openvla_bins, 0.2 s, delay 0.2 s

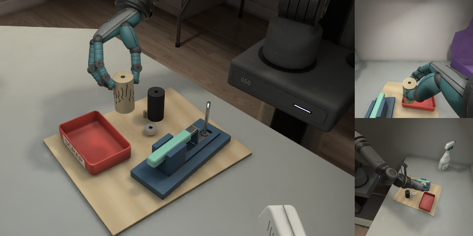R -86 -61 600, 24 97 2, -91 23 -35, 26, tips 14 20 105, 20 59 105, 6 58 105. Camera 1259, 6 -76 -65

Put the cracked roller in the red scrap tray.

121 144 141 128 131 129 34 128 128 128 128 128 128 128 128 128
